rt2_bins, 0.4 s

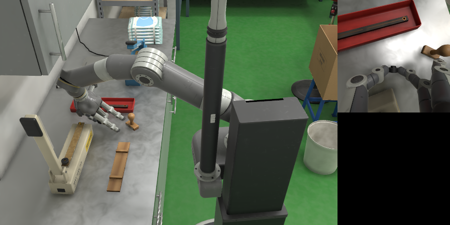R 382 563 948, 25 -25 -93, -49 -87 10, 21, tips 0 -24 175, 30 106 171, 0 20 177, -30 109 170. Base. Camera -863 333 1980, 77 -5 -63, -8 -100 -2

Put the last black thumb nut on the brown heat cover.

0 128 128 129 128 128 128 244 128 128 128 128 130 127 128 128 128 128 129 127 128 128 128
